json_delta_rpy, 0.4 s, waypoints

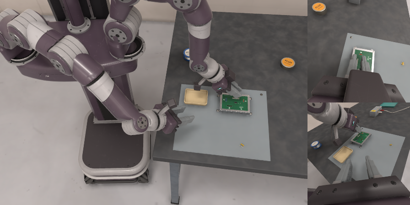R 264 389 100, -45 72 -53, 84 54 2, 40. L 149 590 59, 10 67 -73, 99 -14 0, 14. Camera 809 336 999, -55 -6 -83, 0 100 -6

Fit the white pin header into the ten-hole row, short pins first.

{"right": {"position": {"x": 0.5, "y": 0.0, "z": 0.0}}, "left": {"position": {"x": -1.3, "y": -14.9, "z": 33.0}, "grip": 0.64}}
